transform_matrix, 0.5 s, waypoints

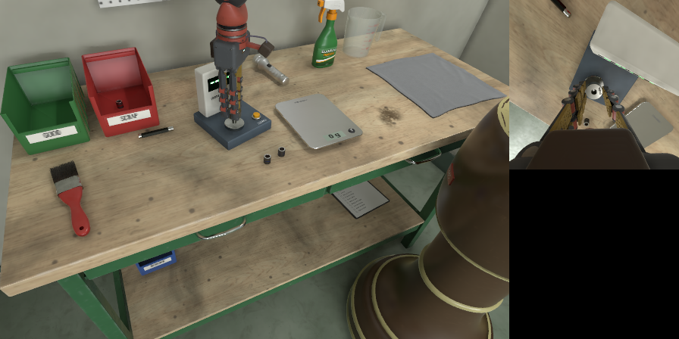R 768 99 89, -1 0 -100, 0 -100 0, 34. Camera 493 727 555, 23 -67 -71, -94 -35 3
matrix: 1.000 0.002 -0.007 0.768 0.002 -1.000 0.001 0.099 -0.007 -0.001 -1.000 0.089; gripper: 0.034

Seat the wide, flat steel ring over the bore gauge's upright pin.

matrix: 1.000 0.002 -0.006 0.768 0.002 -1.000 0.001 0.099 -0.006 -0.001 -1.000 0.076; gripper: 0.023
